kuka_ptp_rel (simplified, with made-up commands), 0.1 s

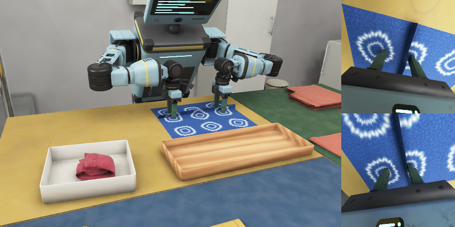R joints 116 31 -88 127 -96 92 5, 376 -91 13, 0 0 -100, 100 1 0, 48. L joints 110 44 -81 132 83 -96 -3, 378 159 13, 0 0 -100, 100 0 0, 58. Torso joints 312. Base. Camera 1536 -532 546, -86 32 -40, 34 94 2

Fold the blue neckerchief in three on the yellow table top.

R: PTP_REL {A1 0.13, A2 0.01, A3 0.13, A4 -0.44, A5 0.15, A6 0.05, A7 -0.59}
R: GRIP(37.9)
L: PTP_REL {A1 -0.02, A2 0.03, A3 0.12, A4 -0.51, A5 -0.01, A6 0.17, A7 -0.55}
L: GRIP(47.6)
